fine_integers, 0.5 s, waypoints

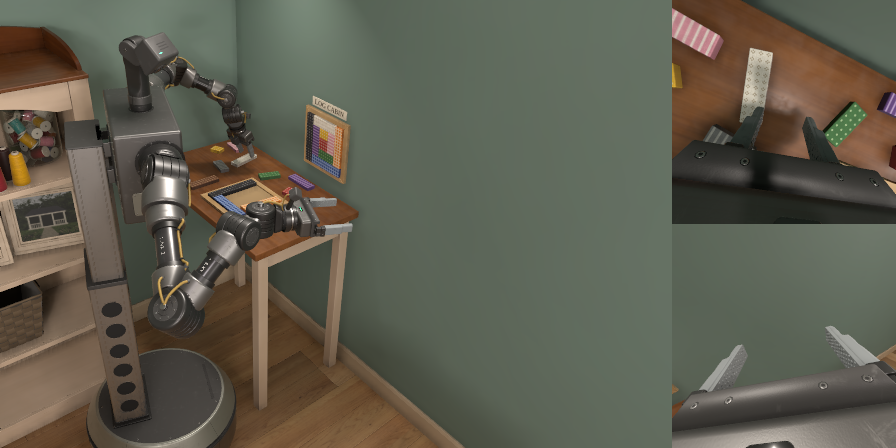R 469 -484 423, 100 -5 -7, -5 -100 -3, 110. L 503 594 79, 30 18 -94, 51 -86 0, 55. Base. Camera -68 -1647 1224, 35 76 -54, 93 -37 7
46884,-48405,42268,22886,-867,21356,11000,50276,59448,7932,-28955,-7998,-5290,5548,0,0,0

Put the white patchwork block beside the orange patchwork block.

46876,-48351,42290,22882,-867,21350,11000,50853,66247,4513,-28639,-8555,-5419,5848,-4,1,0
